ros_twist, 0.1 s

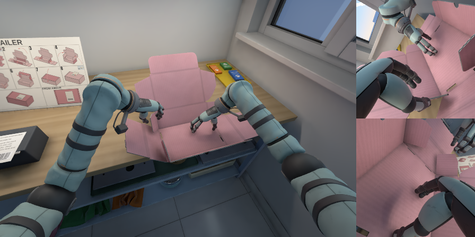R 574 -179 814, 1 2 -100, -3 100 2, 77, tips 13 -4 104, 18 86 105, 3 86 106. L 563 27 910, 26 0 -97, -35 93 -9, 30, tips 13 -18 105, 18 -61 106, 3 -61 106. Base. Head -7 33. Camera 196 -12 1285, 69 -10 -72, -12 -99 3

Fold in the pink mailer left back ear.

right_twist: {linear: {x: 0.000, y: 0.000, z: 0.000}, angular: {x: 0.00, y: 0.00, z: 0.00}}
right_gripper: {position: 0.077}
right_thumb: {thumb_x: 0.000, thumb_y: 0.000, thumb_z: 0.000}
right_index: {index_x: 0.000, index_y: 0.000, index_z: 0.000}
right_middle: {middle_x: 0.000, middle_y: 0.000, middle_z: 0.000}
left_twist: {linear: {x: 0.061, y: 0.010, z: -0.100}, angular: {x: -0.25, y: 0.02, z: 0.00}}
left_gripper: {position: 0.030}
left_thumb: {thumb_x: 0.000, thumb_y: 0.000, thumb_z: 0.000}
left_index: {index_x: 0.000, index_y: 0.000, index_z: 0.000}
left_middle: {middle_x: 0.000, middle_y: 0.000, middle_z: 0.000}
cmd_vel: {linear: {x: 0.000, y: 0.000}, angular: {z: 0.00}}
head: {pan: 0.00, tilt: 0.00}
